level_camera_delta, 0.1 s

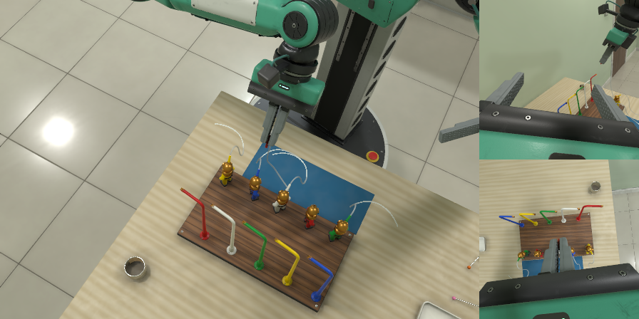R 83 737 442, -21 87 -44, -90 0 43, 4. L 375 649 359, -96 7 -29, -24 39 89, 110. Camera 1084, 4 88 47, 100 -4 0

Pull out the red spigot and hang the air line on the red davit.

R453501499500504500496 L500500500500500500500
